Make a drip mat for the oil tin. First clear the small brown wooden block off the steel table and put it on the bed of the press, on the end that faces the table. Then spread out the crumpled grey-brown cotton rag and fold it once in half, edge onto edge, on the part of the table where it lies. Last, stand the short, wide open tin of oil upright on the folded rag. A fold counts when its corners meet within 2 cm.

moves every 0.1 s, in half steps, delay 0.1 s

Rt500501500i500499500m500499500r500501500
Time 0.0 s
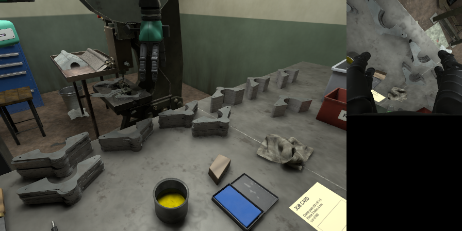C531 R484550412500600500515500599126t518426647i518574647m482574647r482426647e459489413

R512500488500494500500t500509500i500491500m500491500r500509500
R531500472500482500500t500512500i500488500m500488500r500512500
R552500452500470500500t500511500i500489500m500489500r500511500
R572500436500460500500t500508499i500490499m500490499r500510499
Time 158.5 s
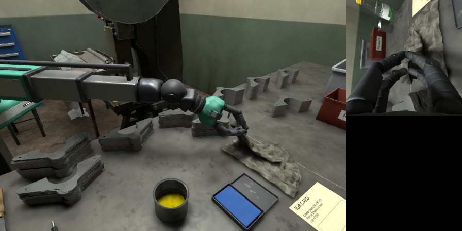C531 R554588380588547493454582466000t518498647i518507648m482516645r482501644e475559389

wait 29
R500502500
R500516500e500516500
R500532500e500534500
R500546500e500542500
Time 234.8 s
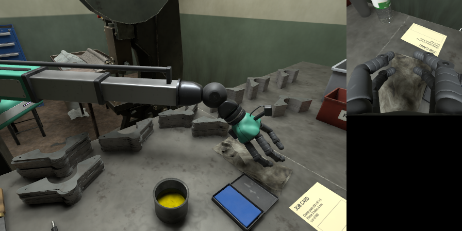C531 R576597357569563464453500412036t518474646i518526646m482526647r482473646e509559384

R548532487510520518500
R530540490514512523500
R512542496516504524500
R504530498514500520500
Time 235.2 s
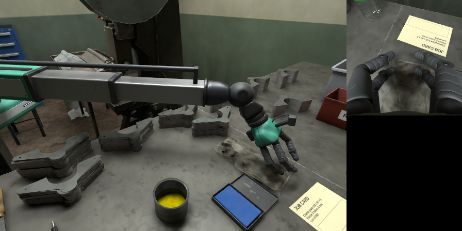C531 R583606355554576464444500417036t518474646i518526646m482526647r482473646e525559381

R501518498509500512500
hold
hold
R500500500
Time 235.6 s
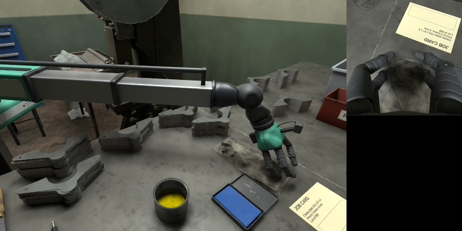C531 R583608355549580467444500417036t518474647i518526646m482526647r482473646e528559380

hold
hold
R500502500501500503500
Rm500499500
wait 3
R507500500
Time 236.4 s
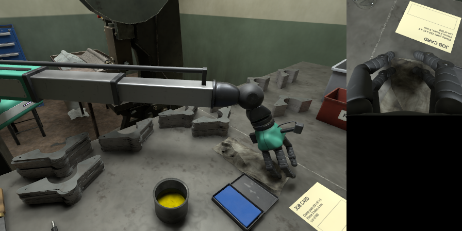C531 R583608355548581467444500417036t518474647i518526646m482526646r482473646e528559379

R513500501
R519500500500502500500m500501501
R522500499500504500500
R523500500501504498500
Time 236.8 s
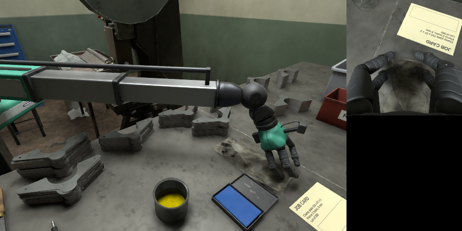C531 R586608355548581466443499418036t518474647i518526646m482526647r482473646e532559380

R526500500501504498500
R526500500500504500500
R524500498500504500500
R523500500501504498500
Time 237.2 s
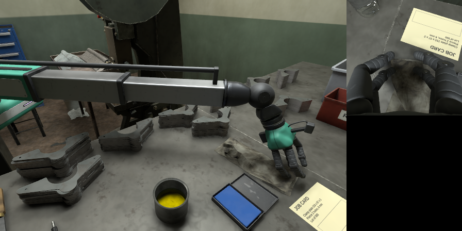C531 R591608354547581465441499420036t518474647i518526646m482526647r482473646e538559380

R523500500501504498500
R521500501
R514500499
hold
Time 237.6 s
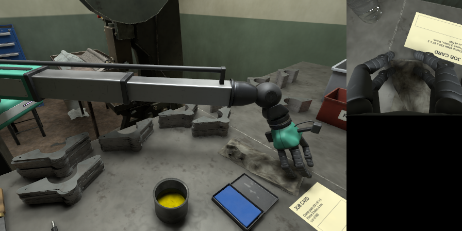C531 R595608354546581464439500421036t518474647i518526646m482526647r482473646e542559381

hold
Rm500499500
hold
R502500501
R502490501e503488499
R502476501e503474499
R502464501500502500500e502464501
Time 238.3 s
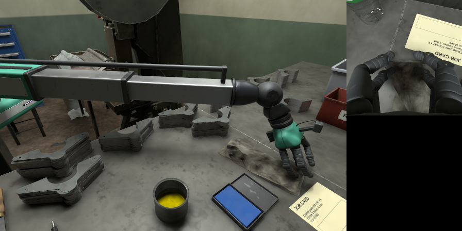C531 R595606354547581464439500421036t518474647i518526646m482526647r482473646e542556381

R500468500e502468501
R500484500e500482500
hold
Rm500501500
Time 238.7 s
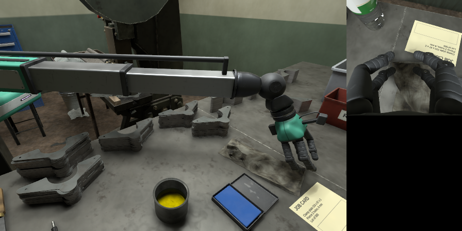C531 R595602354546581464438500421036t518474647i518526646m482525647r482473646e542552381

hold
hold
R491490506497498493500i500499500m500498500
R480480514491498488500t500507498i500490498m500489497r500509498
R452482529492498490500t500503500i500497500m500497500r500503500
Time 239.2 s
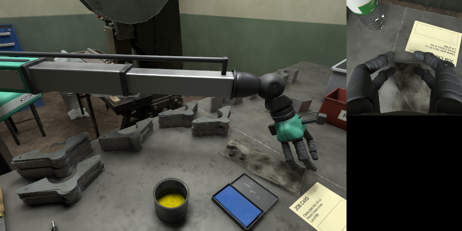C531 R594600355549579463439500421035t518474646i518525646m482525647r482474646e538552383

R429492543496498495500t500506499i500491498m500491498r500509498
R417496548498496499500t500499501i500503501m500503501r500499501
R417498548500496500500i500503501
R418500550500496500500
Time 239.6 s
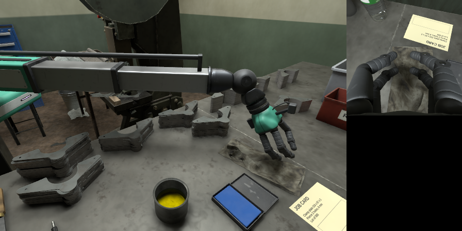C531 R579599364553576461441500419025t518479646i518520646m482519646r482480646e519552393

R418500550502496501500
R419502549502496501500
R422502546501496503500
R443506536502498504500
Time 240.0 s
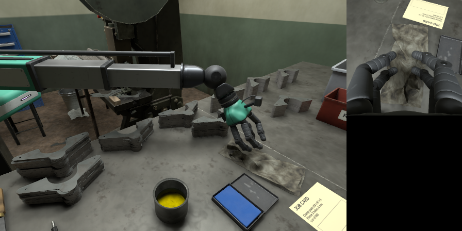C531 R560598376554576463444500417029t518478646i518523647m482523646r482478646e500552402

R466510521504498505500
R486508508
hold
hold
